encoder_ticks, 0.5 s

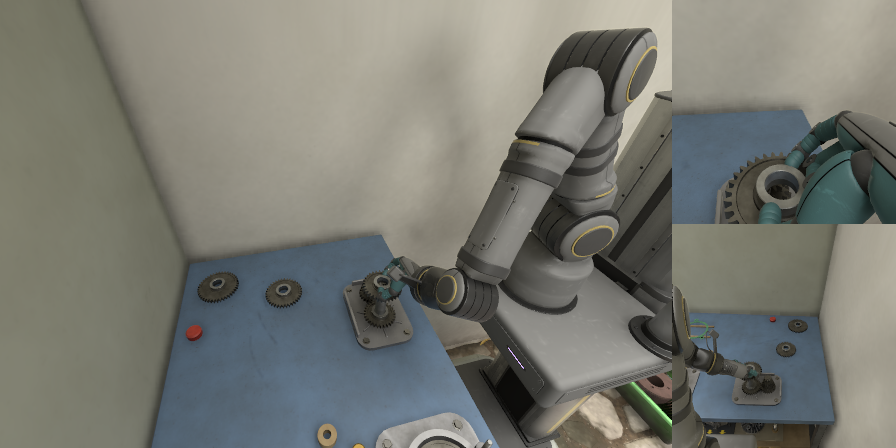R joints 7 15 28 137 115 -68 25, 372 -64 118, 55 -34 -77, -53 -85 0, 19, tips 13 17 91, 14 61 92, 5 38 53. Torso joints 541. Base. Camera 554 322 586, -18 -78 -60, -97 23 -1
2133,2220,2367,3612,3351,1272,2332,19,13,17,91,14,61,92,5,38,53,541,0,0,2048

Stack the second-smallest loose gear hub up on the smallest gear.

2127,2249,2361,3609,3341,1273,2360,5,15,31,87,16,47,86,5,38,53,541,0,0,2048
